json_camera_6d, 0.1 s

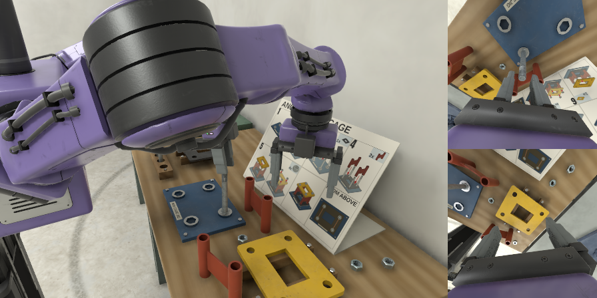R 152 67 569, 1 90 43, 92 16 -35, 94. L 3 43 766, 16 92 37, 38 -40 83, 34. Base. Camera 538, -1 -90 -43
{"right": {"position": [0.152, 0.067, 0.569], "rotation": [0.388, -0.400, 0.830, 0.922, 0.161, -0.353], "gripper": 0.094}, "left": {"position": [0.003, 0.043, 0.766], "rotation": [-0.909, -0.006, 0.416, 0.383, -0.402, 0.832], "gripper": 0.034}, "base": [0.000, 0.000, 0.000]}

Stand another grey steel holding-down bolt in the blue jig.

{"right": {"position": [0.152, 0.067, 0.568], "rotation": [0.388, -0.401, 0.830, 0.922, 0.160, -0.354], "gripper": 0.094}, "left": {"position": [-0.014, 0.000, 0.767], "rotation": [-0.897, -0.045, 0.440, 0.420, -0.399, 0.815], "gripper": 0.034}, "base": [0.000, 0.000, 0.000]}
